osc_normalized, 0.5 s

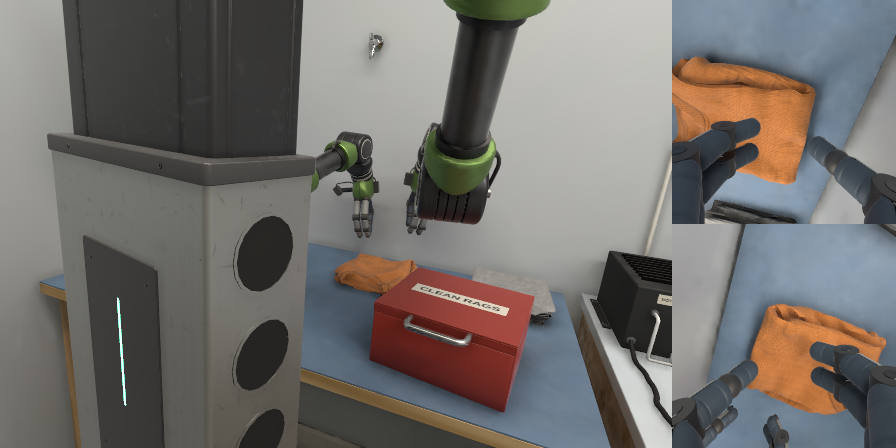R 624 77 140, -3 10 -100, -76 -64 -4, 43, tips 0 -31 146, 12 30 147, -12 30 147. L 596 199 104, -2 -19 -98, 96 28 -7, 39, tips 0 28 145, 12 -28 147, -12 -28 146. Base. Camera -344 -345 397, 80 55 -25, 58 -81 7

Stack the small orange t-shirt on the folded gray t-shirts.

[0.063, 0.044, -0.350, -0.097, 0.160, -0.071, 0.30, 0.000, 0.000, 0.000, 0.000, 0.000, 0.000, 0.000, 0.000, 0.000, 0.041, 0.005, -0.243, -0.018, 0.091, -0.010, 0.31, 0.000, 0.000, 0.000, 0.000, 0.000, 0.000, 0.000, 0.000, 0.000, 0.000, 0.000, 0.000]
